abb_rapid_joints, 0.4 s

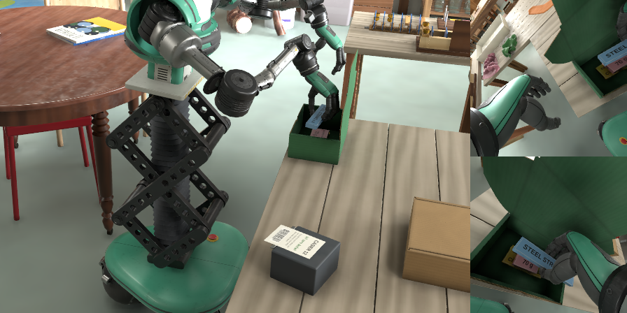R joints 67 27 -76 110 35 -96 78, 464 -15 913, -9 -3 -100, 99 -9 -9, 29, tips 15 22 125, 21 66 125, 4 66 124, -12 65 121, -27 62 109. L joints 43 61 -34 127 56 -93 48, 427 226 974, -21 1 -98, -98 0 21, 62, tips 15 -8 124, 21 -85 125, 4 -85 125, -12 -86 122, -27 -88 109. Torso joints 278. Base. Camera 669 -1776 1710, -23 85 -48, 96 27 3
T_ROB_R: MoveAbsJ [67.4,26.9,-75.5,109.6,35.0,-95.5,77.7], vmax, fine, tool0;
T_ROB_R: g_MoveTo 28.8;
T_ROB_R: Set_thumb [15.1,22.0,124.5];
T_ROB_R: Set_index [20.5,66.0,125.3];
T_ROB_R: Set_middle [4.2,65.6,124.3];
T_ROB_R: Set_ring [-12.0,65.4,121.2];
T_ROB_R: Set_little [-27.4,62.1,109.4];
T_ROB_L: MoveAbsJ [42.7,60.7,-34.5,126.8,55.6,-92.9,48.0], vmax, fine, tool0;
T_ROB_L: g_MoveTo 62.1;
T_ROB_L: Set_thumb [15.3,-8.2,124.4];
T_ROB_L: Set_index [21.5,-85.1,125.2];
T_ROB_L: Set_middle [4.5,-85.5,125.3];
T_ROB_L: Set_ring [-12.5,-86.2,121.9];
T_ROB_L: Set_little [-27.1,-87.7,109.5];
Set_torso [278.0];
Set_base [0.0,0.0,0.0];

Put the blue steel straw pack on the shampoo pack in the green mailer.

T_ROB_R: MoveAbsJ [63.7,25.1,-80.0,107.5,25.9,-87.4,78.6], vmax, fine, tool0;
T_ROB_R: g_MoveTo 14.2;
T_ROB_R: Set_thumb [14.5,37.4,121.4];
T_ROB_R: Set_index [20.8,59.4,123.9];
T_ROB_R: Set_middle [4.4,60.0,122.1];
T_ROB_R: Set_ring [-12.4,63.7,121.2];
T_ROB_L: MoveAbsJ [42.9,60.5,-34.7,126.7,55.4,-93.2,48.1], vmax, fine, tool0;
T_ROB_L: g_MoveTo 62.3;
T_ROB_L: Set_thumb [15.4,-7.6,124.4];
T_ROB_L: Set_index [21.4,-85.2,125.2];
T_ROB_L: Set_middle [4.5,-85.6,125.3];
T_ROB_L: Set_ring [-12.4,-86.4,121.9];
T_ROB_L: Set_little [-27.1,-87.1,109.5];
Set_base [0.0,0.1,0.0];
